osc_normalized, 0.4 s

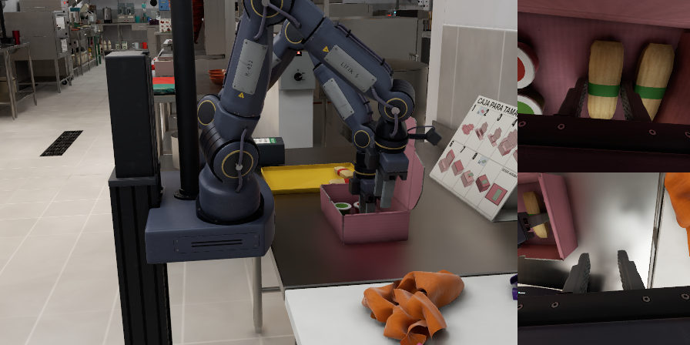R 383 -274 962, 0 26 -97, 1 -97 -26, 35. L 414 -64 822, 0 0 -100, 1 -100 0, 44. Base. Camera -1 -1405 1366, 10 95 -28, 99 -11 -2

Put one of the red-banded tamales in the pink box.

[0.002, -0.001, -0.001, 0.000, 0.000, 0.000, 0.36, 0.001, -0.001, 0.264, 0.000, 0.000, 0.000, 0.20, 0.000, 0.000, 0.000]
